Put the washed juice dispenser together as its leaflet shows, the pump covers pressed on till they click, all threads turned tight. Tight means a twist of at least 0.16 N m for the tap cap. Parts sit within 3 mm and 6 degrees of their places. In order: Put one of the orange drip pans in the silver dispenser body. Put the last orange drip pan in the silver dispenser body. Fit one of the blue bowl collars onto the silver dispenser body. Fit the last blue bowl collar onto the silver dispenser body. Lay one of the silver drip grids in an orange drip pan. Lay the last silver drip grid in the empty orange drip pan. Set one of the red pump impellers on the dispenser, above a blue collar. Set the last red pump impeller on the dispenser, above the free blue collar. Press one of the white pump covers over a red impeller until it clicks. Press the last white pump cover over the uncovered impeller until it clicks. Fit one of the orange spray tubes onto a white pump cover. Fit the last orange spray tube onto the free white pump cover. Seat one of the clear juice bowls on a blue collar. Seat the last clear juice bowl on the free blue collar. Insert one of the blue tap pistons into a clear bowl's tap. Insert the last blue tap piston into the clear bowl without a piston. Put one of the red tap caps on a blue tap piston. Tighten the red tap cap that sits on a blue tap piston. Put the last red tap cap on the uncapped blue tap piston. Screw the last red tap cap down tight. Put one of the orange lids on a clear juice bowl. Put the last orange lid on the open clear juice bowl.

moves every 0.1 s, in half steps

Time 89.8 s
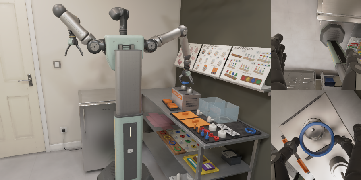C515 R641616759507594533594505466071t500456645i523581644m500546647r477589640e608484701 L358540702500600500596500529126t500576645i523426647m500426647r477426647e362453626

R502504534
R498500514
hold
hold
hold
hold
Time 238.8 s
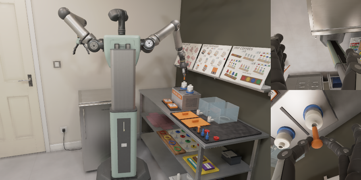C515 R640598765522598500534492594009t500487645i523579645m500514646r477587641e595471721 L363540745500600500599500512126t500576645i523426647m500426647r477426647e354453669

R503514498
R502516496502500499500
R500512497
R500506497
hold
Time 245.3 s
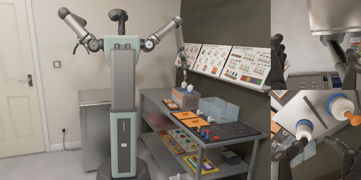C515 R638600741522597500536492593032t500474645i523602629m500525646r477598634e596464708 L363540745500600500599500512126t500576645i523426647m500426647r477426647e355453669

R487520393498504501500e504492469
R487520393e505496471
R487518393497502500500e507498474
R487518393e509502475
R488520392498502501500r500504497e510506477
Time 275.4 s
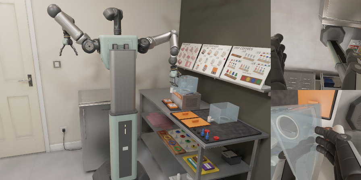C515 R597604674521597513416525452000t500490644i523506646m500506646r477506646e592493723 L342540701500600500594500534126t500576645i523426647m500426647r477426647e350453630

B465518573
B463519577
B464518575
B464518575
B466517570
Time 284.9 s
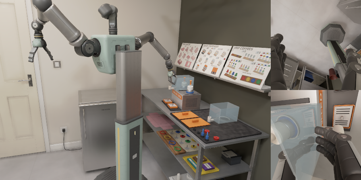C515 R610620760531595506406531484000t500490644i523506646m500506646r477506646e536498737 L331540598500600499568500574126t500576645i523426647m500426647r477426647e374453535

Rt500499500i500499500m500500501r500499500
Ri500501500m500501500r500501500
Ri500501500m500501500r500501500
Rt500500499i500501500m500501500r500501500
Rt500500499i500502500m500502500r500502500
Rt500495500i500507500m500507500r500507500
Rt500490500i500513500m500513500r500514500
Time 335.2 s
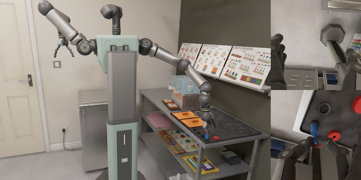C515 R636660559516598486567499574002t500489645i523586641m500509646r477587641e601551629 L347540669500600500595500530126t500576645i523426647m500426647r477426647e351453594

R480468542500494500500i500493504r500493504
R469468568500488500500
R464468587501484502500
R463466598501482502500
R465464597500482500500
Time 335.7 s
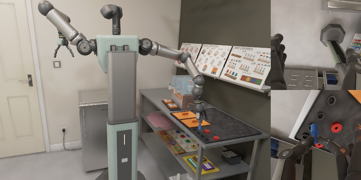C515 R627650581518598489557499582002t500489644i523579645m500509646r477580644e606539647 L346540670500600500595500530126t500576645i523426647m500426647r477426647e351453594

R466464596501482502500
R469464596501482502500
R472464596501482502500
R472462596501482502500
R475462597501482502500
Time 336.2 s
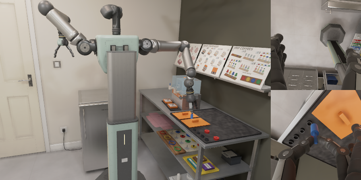C515 R619640608519598492542499591002t500489644i523579645m500509646r477580645e606517664 L346540670500600500595501530126t500576645i523426647m500426647r477426647e351453594

R476462595500482500500
R475462597500482500500e480412529
R475460597501482502500e474412528
R475460594501482502500e470420526
R475462594502482499500
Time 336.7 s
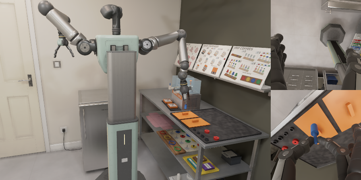C515 R612630635520598496525499597002t500489644i523579645m500509646r477580645e599494673 L346540670500600500595500530126t500576645i523426647m500426647r477426647e351453594

R476462595502484499500
R476462595501482502500
R478462594501482502500
R478462594501482502500
R481464595500482500500
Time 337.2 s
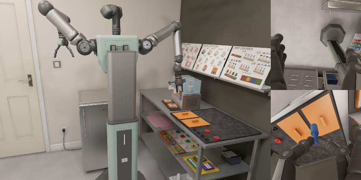C515 R606620662521598501508498600002t500489644i523579645m500509646r477580645e589476678 L346540670500600500595500530126t500576645i523426647m500426647r477426647e351453594

R484464599500482500500e456454522
R489466598501482502500e457462524
R491468601501482502500e459468520
R496472601500482500500e466474515
R498472601500482500500
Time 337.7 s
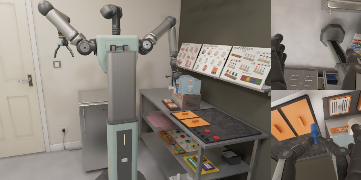C515 R604612688520598504493498600002t500489644i523579645m500509646r477580645e578466683 L346540670500600500595500530126t500576645i523426647m500426647r477426647e351453594

R502474603503484500500e492488496
R507476602503486500500e504496492
R509478595e516506488
R512482585e512512498
R508488562e503512510
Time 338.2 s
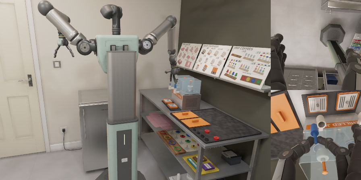C515 R605606716519598506484497599002t500489644i523579645m500509646r477580645e578465682 L346540670500600500595500530126t500576645i523426647m500426647r477426647e351453594

R507492541500498500500t500507497i500499500m500489495r500499500
R502494519t500504498m500493497r500500499
Ri500502499r500501499
Ri500504498r500503498
Ri500505498r500504498
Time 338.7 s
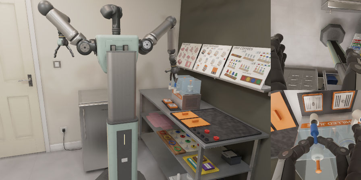C515 R606605720519598506483497598003t500488644i523580644m500509647r477581644e578466683 L346540670500600500595500530126t500576645i523426647m500426647r477426647e351453594

hold
hold
Rt500505499i500502499
R500498497
hold
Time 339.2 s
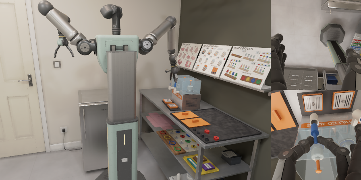C515 R606605720519598506483497598003t500488645i523584643m500509647r477583642e578466683 L346540670500600500595500530126t500576645i523426647m500426647r477426647e351453594

hold
R499506496503500500500
R499514496504500499500
R499518496504500499500
R499516496
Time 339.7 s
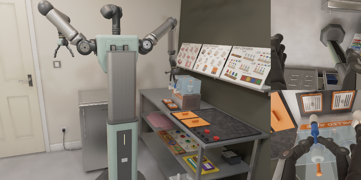C515 R606608720519598509483495598003t500488645i523584642m500509647r477583642e580468683 L346540670500600500595500530126t500576645i523426647m500426647r477426647e351453594

R500508497
hold
hold
R499498496
hold
R499502498
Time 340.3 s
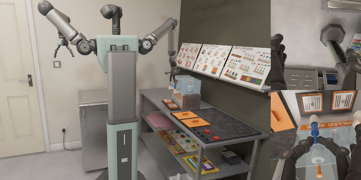C515 R606609720520598509483494598003t500488645i523584642m500509647r477583642e581469683 L346540670500600500595500530126t500576645i523426647m500426647r477426647e351453594

R499506498497500500500
R500508497
R499508498
R500510497
R500510497
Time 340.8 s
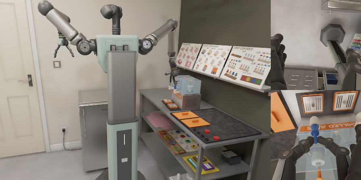C515 R606612720520598508483496598003t500488645i523584642m500509647r477583642e582471684 L346540670500600500595500530126t500576645i523426647m500426647r477426647e351453594

R500508497
R500508497
R499510498
R499510498
R500508497
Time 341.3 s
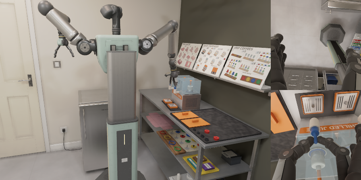C515 R606615720520598508483496598003t500488645i523584642m500509647r477583642e583474685 L346540670500600500595500530126t500576645i523426647m500426647r477426647e351453594

R500508497
R499510496e499510508
R499510496
R499508498
R499510498
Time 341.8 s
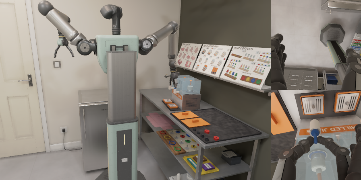C515 R606618720520598508483496598003t500488645i523584642m500509647r477583642e584477686 L346540670500600500595500530126t500576645i523426647m500426647r477426647e351453594

R500510497
R500510497
R499508498
R499506498
hold
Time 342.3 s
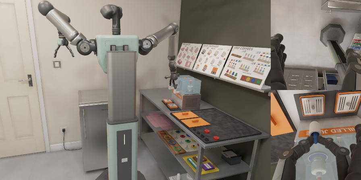C515 R606621720520598508483496598003t500488645i523584642m500509647r477583642e585479687 L346540670500600500595500530126t500576645i523426647m500426647r477426647e351453594

hold
Rt500505498m500493498r500501500
Rt500502499m500497499
Rt500499500m500499500r500499500
Rm500500499r500499500
Rt500499500m500501500
Rt500499500
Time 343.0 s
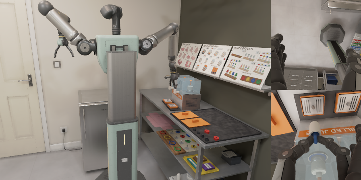C515 R606621720520598508483496598005t500487645i523584642m500510647r477583642e585479687 L346540670500600500595500530126t500576645i523426647m500426647r477426647e351453594

Rt500498500m500502500
Rt500494500i500502499m500506500r500503499
Rt500492500i500510494m500508500r500510494
Rt500494500i500513492r500512492
Ri500511492r500513491
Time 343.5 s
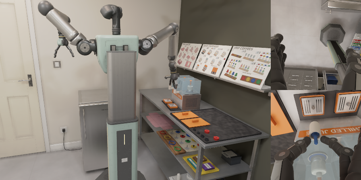C515 R606621720520598508483496598020t500480645i523594636m500518647r477592637e585479687 L346540670500600500595500530126t500576645i523426647m500426647r477426647e351453594

Ri500507494r500510493
hold
Rr500505496
Ri500505496
hold
hold
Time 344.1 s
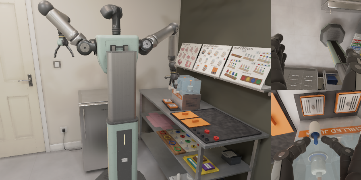C515 R606621720520598508483496598022t500479645i523597634m500519647r477602630e585479687 L346540670500600500595500530126t500576645i523426647m500426647r477426647e351453594

R500484497t500499500i500504497m500501500
R499468496t500496500i500504497m500505500
R491460489t500492500i500504496m500508500
R484460480t500489500i500504497m500510500e480462491
R482472448t500489500i500504497m500511500e484464487
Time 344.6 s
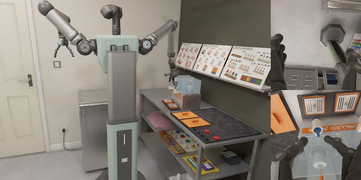C515 R605613718520598508483496598034t500474645i523599632m500525647r477602629e582472684 L346540670500600500595500530126t500576645i523426647m500426647r477426647e351453594

R484490418e495474478
R497510403i500501499e510492477
R510526400i500501499e518508484
R519534401
R522540406500502500500
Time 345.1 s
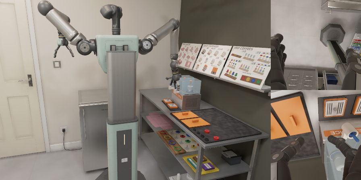C515 R606618691520598508483496598049t500466645i523602630m500533647r477602629e585471679 L346540670500600500595500530126t500576645i523426647m500426647r477426647e351453594

R525542409500504500500
R526544408500506500500
R528542409500512503500
R528544406500518503500e531552491
R529544408500522503500e529556492
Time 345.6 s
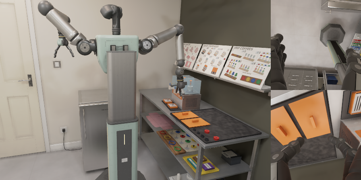C515 R613631666519598505494496600050t500466645i523602630m500533647r477602629e594483675 L346540670500600500595500530126t500576645i523426647m500426647r477426647e351453594

R528544409500524503500
R528544409500524503500
R528544409500522503500
R529544408498522504500
R529544408498522504500
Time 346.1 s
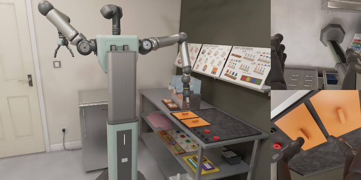C515 R621643642516599500516497599050t500466645i523602630m500533647r477602629e602500670 L346540670500600500595500530126t500576645i523426647m500426647r477426647e351453594

R528542409498522501500
R529542408498524501500
R532542408498524501500
R533542410498522501500
R536542410498522501500
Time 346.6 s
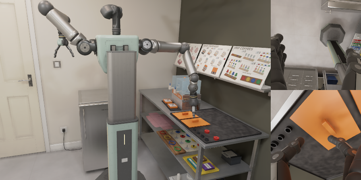C515 R630655617513599495537499593050t500466645i523602630m500533647r477602629e606521663 L346540670500600500595500530126t500576645i523426647m500426647r477426647e351453594

R539540411498520501500
R540538412500516500500
R544536414499510498500
R543532420
R542528431
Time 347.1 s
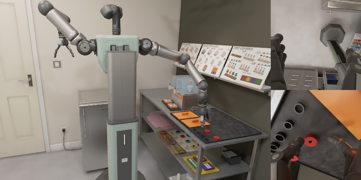C515 R642666594512599493547501588050t500466645i523602630m500533647r477602629e605542648 L347540670500600500595500530126t500576645i523426647m500426647r477426647e351453594

R531520450
R521512465
R509504485
R502500496
hold
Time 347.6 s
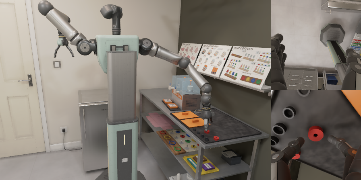C515 R646668589512599493546500589050t500466645i523602630m500533647r477602629e603548639 L346540669500600500595500530126t500576645i523426647m500426647r477426647e351453594

hold
R502512499
R502524499
R500528497
R502522499
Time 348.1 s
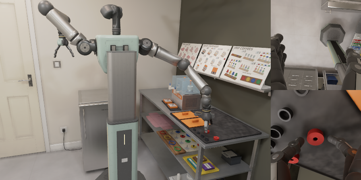C515 R646673588512599493546500589050t500466645i523602630m500533647r477602629e602551637 L347540669500600500595500530126t500576645i523426647m500426647r477426647e351453594

R502514499
hold
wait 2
Rt500504499i500501499m500496499
Rt500506499m500494499
hold
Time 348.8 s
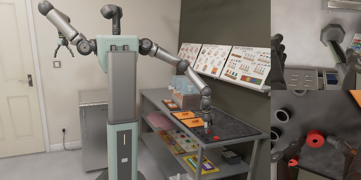C515 R647674588512599493546500589043t500469645i523601631m500530646r477602629e601553635 L346540669500600500595500530126t500576645i523426647m500426647r477426647e351453594

Rt500505500m500495500
Rt500505500m500496500
Rm500496500
Rt500505500m500496500
R499498498t500501500m500497500
Rt500505499i500499500m500491498r500497502
Rt500509497i500496503m500485495r500494505
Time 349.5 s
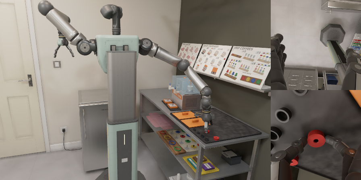C515 R647674588512599493546500589034t500474645i523601631m500526647r477602630e601553635 L346540669500600500595500530126t500576645i523426647m500426647r477426647e351453594

Rt500510497i500493505m500484495r500494505
Rt500512497i500494505m500483495r500494505
Ri500496503m500484495r500494505
Rr500493505
Ri500499501r500493504
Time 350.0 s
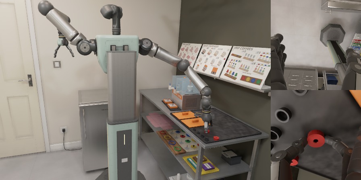C515 R647674588512599493546500589032t500475645i523590639m500524646r477593637e601553635 L346540669500600500595500530126t500576645i523426647m500426647r477426647e351453594

R497492500i500499501r500493504
R496480498r500493504
R479468493r500493504
R453460486r500493504
R431460481
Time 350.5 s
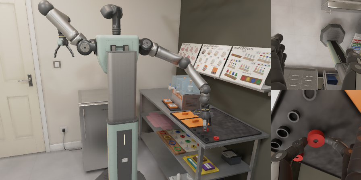C515 R643669587513599493546500589032t500475645i523589640m500524646r477583643e604548640 L347540669500600500595500530126t500576645i523426647m500426647r477426647e351453594

R417460476
R416464475e505484516
R423470477501502502500e502494509
R437478479
R458486485r500498500
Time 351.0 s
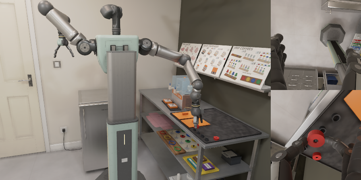C515 R621660581512599493547500588032t500475645i523589640m500524646r477580644e605543644 L346540670500600500595500530126t500576645i523426647m500426647r477426647e351453594

R475492491
hold
R497500500
hold
hold
R499498498
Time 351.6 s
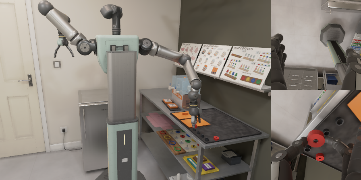C515 R618659580512599493547500588032t500475645i523589640m500524646r477578645e605543644 L346540670500600500595500530126t500576645i523426647m500426647r477426647e351453594

B501500501
B507499507
B519497519
B533495533
R497498510499500498500 B544494544
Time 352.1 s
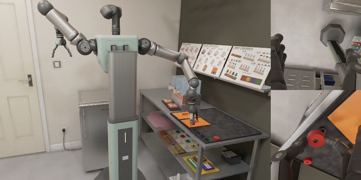C515 R618659599512599495540500591032t500475645i523589640m500524646r477578645e602543659 L341540668500600500593500537126t500576645i523426647m500426647r477426647e351453595

B553494553
B558494558
B558494558
B556494555
B548495548
